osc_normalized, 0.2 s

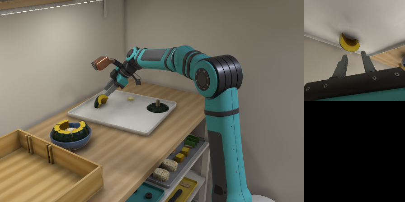R 852 -116 97, 52 41 -75, -80 53 -27, 37. Base. Camera -240 724 668, 63 -66 -42, -72 -69 1

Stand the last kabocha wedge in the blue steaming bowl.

[0.069, -0.095, -0.065, -0.142, -0.167, 0.177, 0.32, 0.000, 0.000, 0.000]
